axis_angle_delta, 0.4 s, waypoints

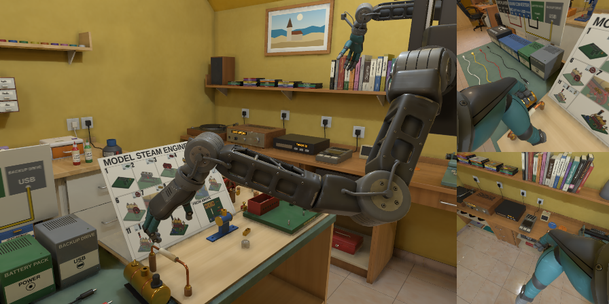R 492 -417 559, 36 33 -87, 4 -94 -34, 96, tips 15 -12 123, 21 106 124, 4 106 125, -13 107 122. L 443 658 153, 26 -40 -88, -41 -87 27, 69, tips 15 -5 124, 21 -89 125, 4 -89 125, -12 -90 122. Base. Camera -122 1103 503, 64 -73 -24, -75 -66 1

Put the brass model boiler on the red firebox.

left position: -0.9 8.3 -2.9; rotation: 0.04 0.27 0.96 12.4; thumb: 0.0 0.0 0.0; index: 0.0 0.0 0.0; middle: 0.0 0.0 0.0; ring: 0.0 0.0 0.0
base: 0.0 0.0 0.0
